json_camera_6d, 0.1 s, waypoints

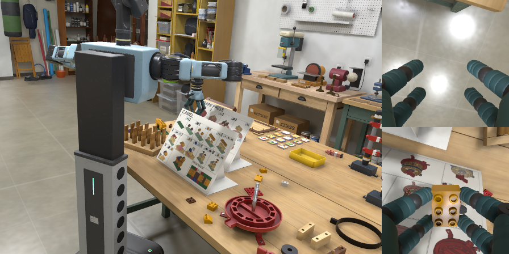R 20 -76 1753, -7 94 33, -80 -25 55, 25, tips 19 -20 130, 19 21 131, -19 21 131, -19 -21 130. L -606 -125 2029, -7 94 33, -61 22 -76, 47, tips 19 31 131, 19 -32 131, -19 -32 131, -19 31 131. Base. Camera 1501, 7 -94 -33
{"right": {"position": [0.020, -0.076, 1.753], "rotation": [-0.602, 0.221, -0.768, -0.796, -0.250, 0.552], "gripper": 0.025, "thumb": [0.019, -0.020, 0.130], "index": [0.019, 0.021, 0.131], "middle": [-0.019, 0.021, 0.131], "ring": [-0.019, -0.021, 0.130]}, "left": {"position": [-0.606, -0.125, 2.029], "rotation": [0.786, 0.251, -0.564, -0.614, 0.218, -0.758], "gripper": 0.047, "thumb": [0.019, 0.031, 0.131], "index": [0.019, -0.032, 0.131], "middle": [-0.019, -0.032, 0.131], "ring": [-0.019, 0.031, 0.131]}, "base": [0.000, 0.000, 0.000]}

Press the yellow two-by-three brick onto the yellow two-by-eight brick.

{"right": {"position": [0.021, -0.076, 1.752], "rotation": [-0.596, 0.220, -0.772, -0.800, -0.249, 0.546], "gripper": 0.010, "thumb": [0.019, 0.000, 0.122], "index": [0.019, -0.011, 0.116], "middle": [-0.019, -0.010, 0.115], "ring": [-0.019, 0.009, 0.116]}, "left": {"position": [-0.604, -0.125, 2.029], "rotation": [0.781, 0.259, -0.568, -0.620, 0.211, -0.756], "gripper": 0.048, "thumb": [0.019, 0.031, 0.131], "index": [0.019, -0.032, 0.131], "middle": [-0.019, -0.032, 0.131], "ring": [-0.019, 0.031, 0.131]}, "base": [-0.001, 0.005, 0.022]}
